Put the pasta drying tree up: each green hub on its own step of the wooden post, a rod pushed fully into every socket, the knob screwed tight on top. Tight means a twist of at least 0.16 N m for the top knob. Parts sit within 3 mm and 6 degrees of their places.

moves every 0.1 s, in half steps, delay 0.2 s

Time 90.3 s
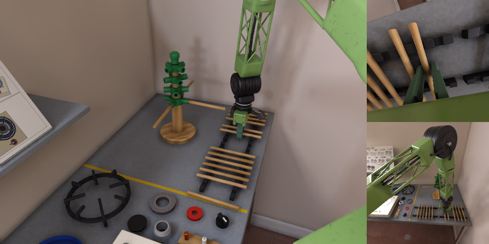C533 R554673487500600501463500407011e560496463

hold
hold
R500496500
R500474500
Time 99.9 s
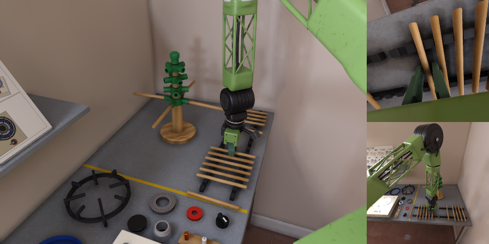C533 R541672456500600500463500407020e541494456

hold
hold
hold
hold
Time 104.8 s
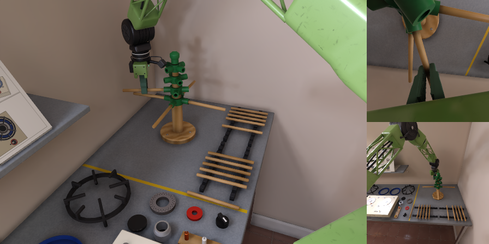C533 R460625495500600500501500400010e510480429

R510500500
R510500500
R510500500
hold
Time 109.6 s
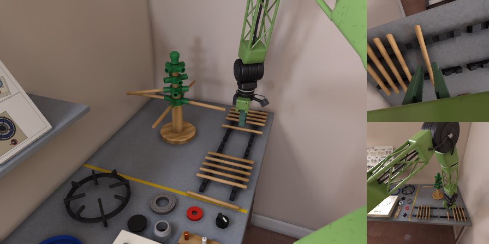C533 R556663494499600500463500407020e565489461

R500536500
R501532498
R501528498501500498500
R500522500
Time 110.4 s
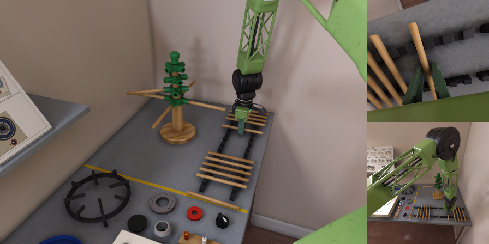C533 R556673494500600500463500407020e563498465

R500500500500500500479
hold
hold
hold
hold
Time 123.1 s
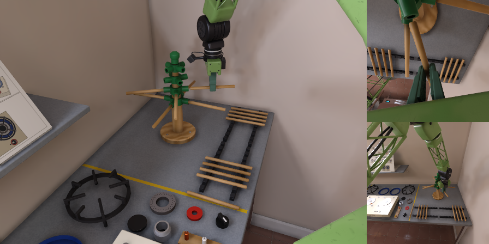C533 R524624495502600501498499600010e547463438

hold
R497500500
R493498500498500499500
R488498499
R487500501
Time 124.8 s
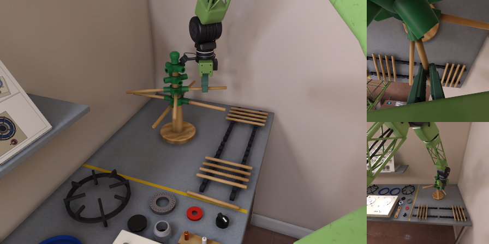C533 R517625495501600500499500600010e542465438

R500500500
hold
hold
hold
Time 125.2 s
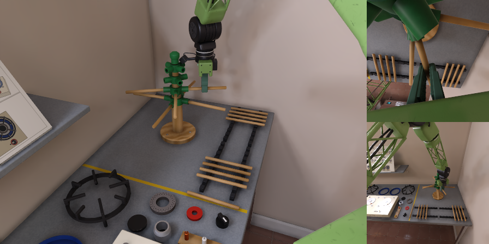C533 R517625495501600500499500600010e542464438

R500500500
hold
hold
hold
R500500500500500500510
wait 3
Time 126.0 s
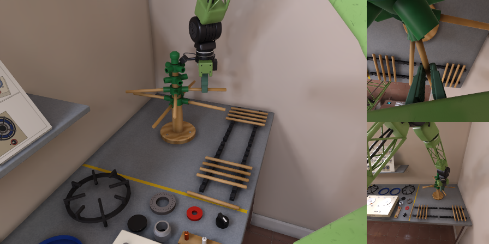C533 R517625495501600500499500600020e542464438

R500496500
R497480500
R497464493500502500500
R508462471500510500500
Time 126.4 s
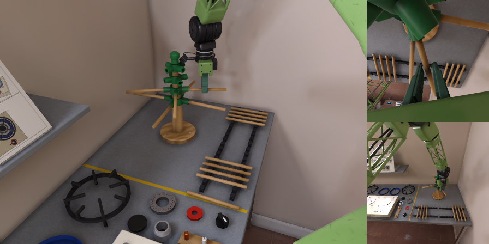C533 R516623495501600500499500600020e543463437

R522474445499516502500
R532492417499522502500
R538514399500524500500
R536544398500520500500
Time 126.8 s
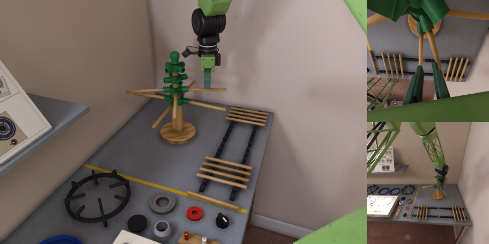C533 R521617484500600500511500599020e545454430

R533572406498516499500
R529588415498512499500
R525592417500510500500
R528590417500512500500
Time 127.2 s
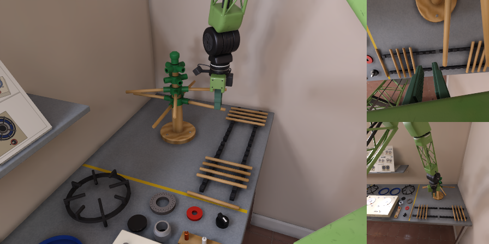C533 R528632463500600500523500597020e543458432

R528588419498516499500
R523586433498516499500
R517582448500512500500
R510566473500508500500
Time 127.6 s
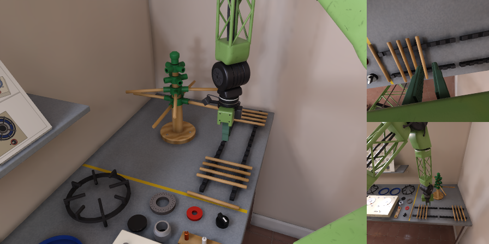C533 R534651445500600500534500594020e536473441

R504546491
R501524498
hold
hold
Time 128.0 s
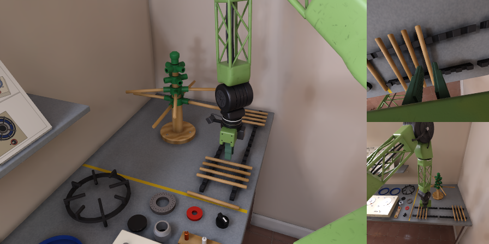C533 R535662442500600500537500593020e533484446

hold
R500516500
R500530500
R500536500
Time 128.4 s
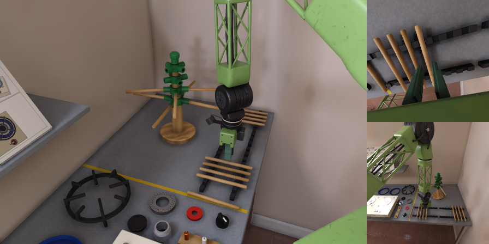C533 R535664442500600500537500593020e533485447

R500534500
R500528500
R500522500
R500510500
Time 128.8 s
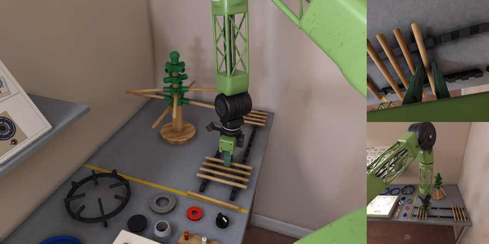C533 R535671442500600500537500593020e531493450

hold
hold
R500500500500500500479
hold
hold
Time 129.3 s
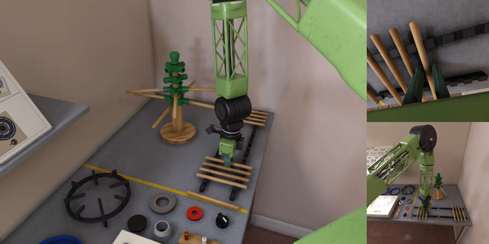C533 R535672442500600500537500593020e531494451

hold
hold
hold
R500486500
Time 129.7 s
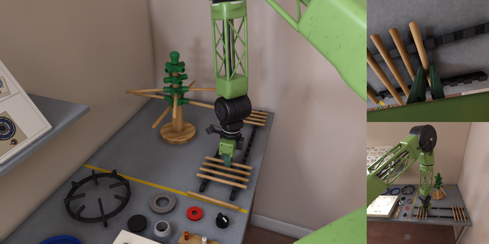C533 R535672442500600500537500593010e531494451

R500460500
R497430510500490500500
R494408530500474500500
R492404546500464500500
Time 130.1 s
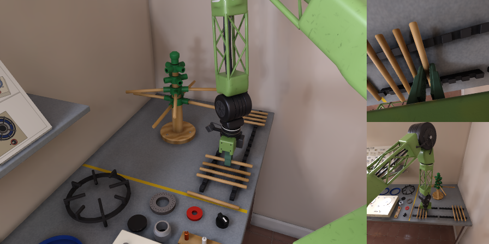C533 R535666442500600500536500593010e533485447

R491414555500460500500
R489422561500458500500
R489422571500454500500
R489422578500452500500
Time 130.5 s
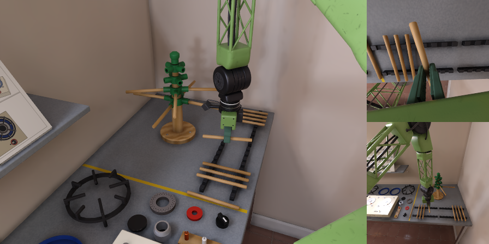C533 R533646452500600500509500600010e540466438

R488426585500452500500
R488430590500452500500
R489432595500454500500
R486438598500458500500
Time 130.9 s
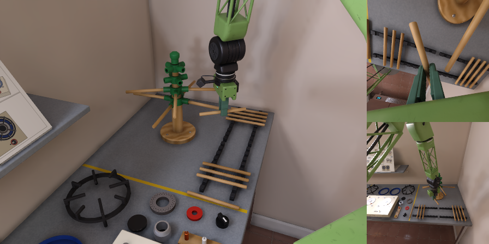C533 R531629470500600500472500596010e547457433

R485446604500460500500
R482454608502460501500
R477464611502462501500
R470476614502464501500
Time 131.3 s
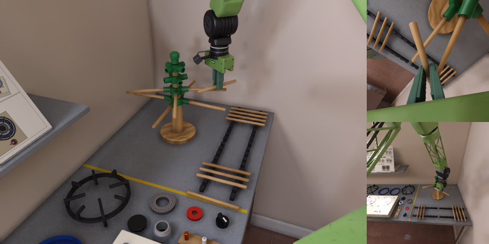C533 R527616493500600499442501581010e551456435

R459492613500464500500
R448506608500462500500
R435524594502458501500
R424536576502454501500
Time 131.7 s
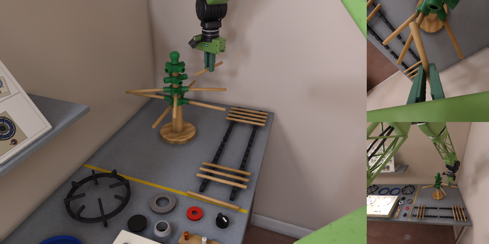C533 R519611518500600498421501561010e548469444

R414544554502450501500
R411546535502448501500
R417542512502450501500
R430534494502456501500
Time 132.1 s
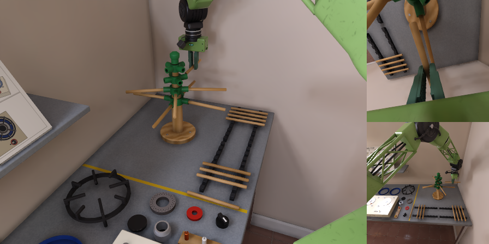C533 R502619533500600498404501528010e537487450

R458522480502472501500
R480510476502486501500
R494500484
hold
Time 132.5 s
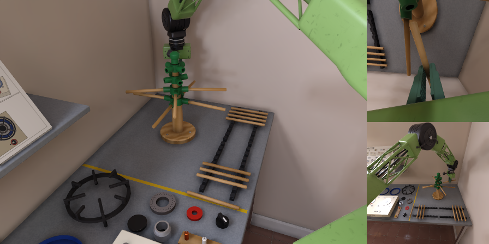C533 R490625531500600499400500501010e531491449

hold
hold
hold
R498500499
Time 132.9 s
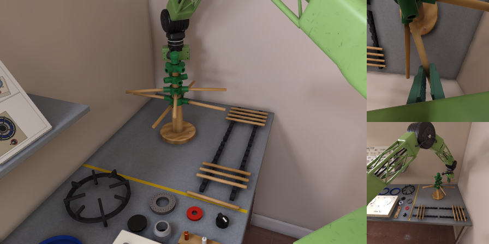C533 R489625530500600500400500500010e530490449

R499500494
R500500490
R498500489
R498500489
R501500488
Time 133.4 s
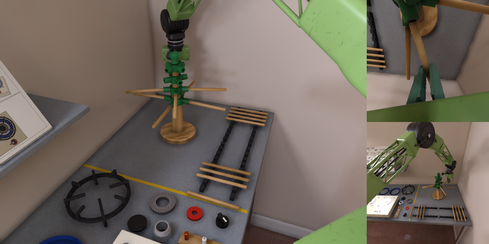C533 R489625528500600500400500500010e530489448

R501500488
R498500489
R498500489500498500500
R500498490
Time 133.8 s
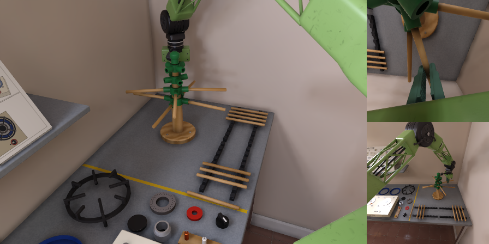C533 R489625526500600499400500500010e530488447

R500498490
R498498489503498500500
R498500489
R501500488500500500500
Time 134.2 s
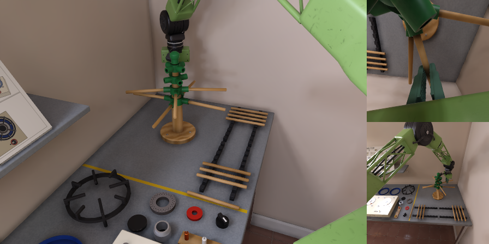C533 R489625523500600500400500498010e529485446

R502502494
R501500496
R501500496
hold
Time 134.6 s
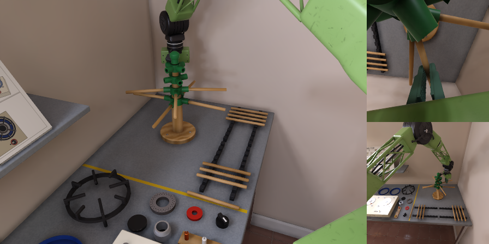C533 R489625522500600501400500499010e529484445

hold
R500500500500500500500
hold
hold
hold
R500500500
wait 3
R500500500500500500510
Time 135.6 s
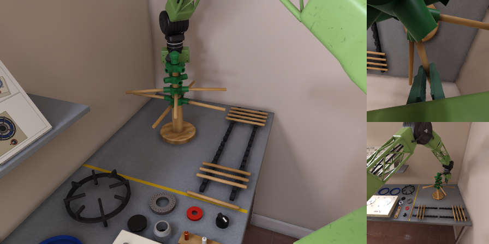C533 R489625522500600501400500499010e529485445

hold
hold
hold
R500496500
R502480497
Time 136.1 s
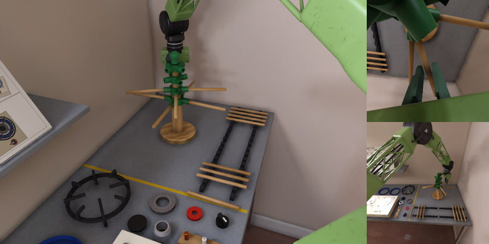C533 R489625522500600501400500499020e529485445

R506466495498504499500
R516462494498518499500
R532468493500534500500
R556478491500550500500
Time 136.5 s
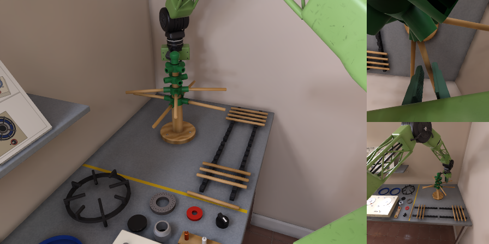C533 R490619521500600500400500502020e531480443

R571488489500560500500
R581512486499560502500
R585536484499558502500
R586550486500556500500
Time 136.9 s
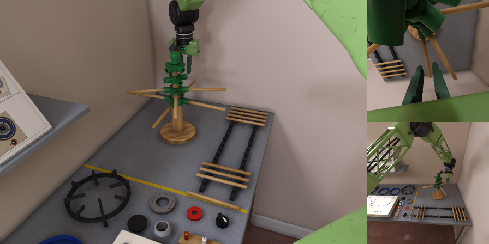C533 R503616519500600501409500541020e540473443

R585558484498556499500
R585560484498556499500
R582560485500554500500
R580558484500556500500
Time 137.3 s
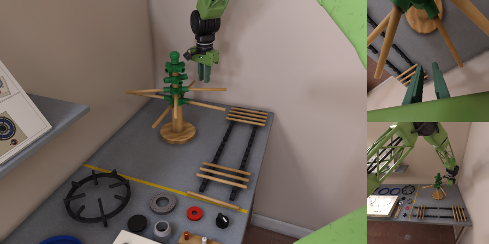C533 R522627516500600500435500576020e550475448

R579556485500558500500
R578552487500558500500
R578550487500560500500
R576550486498562499500
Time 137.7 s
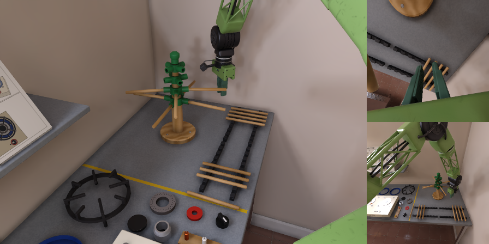C533 R540640513499600500474500597020e559480454

R573552488500560497500
R564556486501554498500
R550558489500546500500
R529554494500528500500
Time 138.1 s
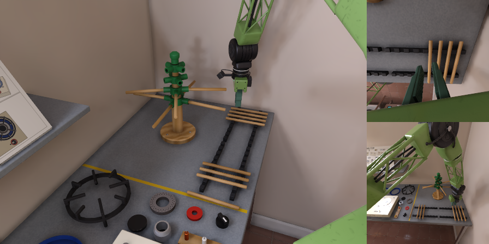C533 R557652510500600500520500598020e569486460

R510540500500510500500
R500520500
R500506500
hold
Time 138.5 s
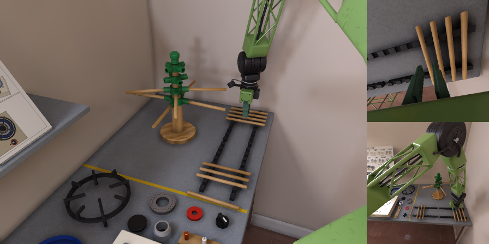C533 R562662509500600500538500593020e571493464

hold
R500514500
R500528500
R500536500
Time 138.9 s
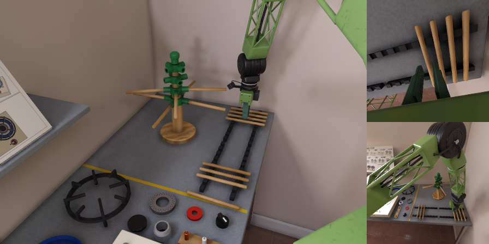C533 R562663509500600500537500593020e571494465

R500534500
R500528500
R500522500
R500512500
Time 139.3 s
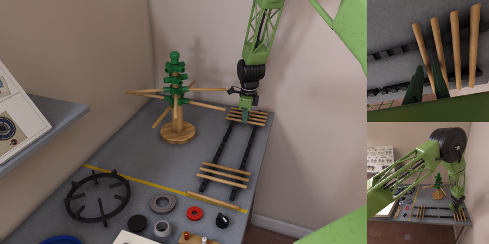C533 R562670509500600500537500593020e570500467

hold
hold
R500500500500500500479
hold
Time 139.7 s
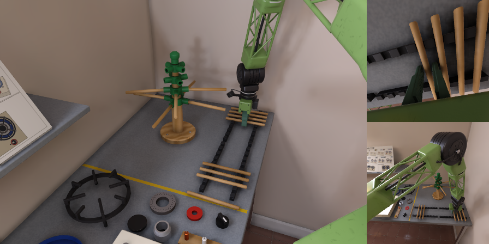C533 R562673509500600500537500593020e570501468

hold
hold
hold
hold
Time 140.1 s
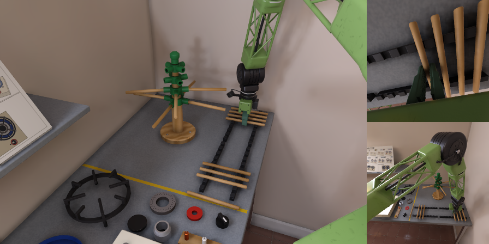C533 R562673509500600500537500593011e570502468

R500494500
R500472500
R498446499500502500500
R483418493500512500500
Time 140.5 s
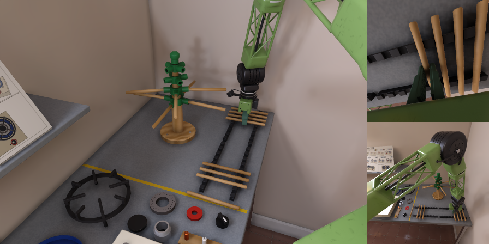C533 R562670509500600500537500593010e571499467

R468398487500524500500
R462390478498532499500
R464392472498534499500
R467392460500532500500
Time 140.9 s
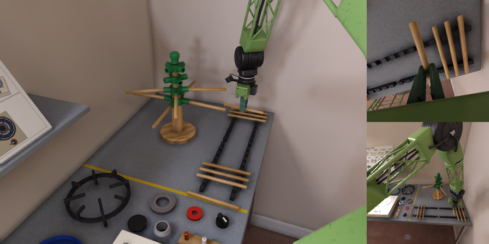C533 R556649506500600500552500585010e567481457

R472392450500530500500
R473398439499524502500
R466412427497518500500
R450432415498516499500
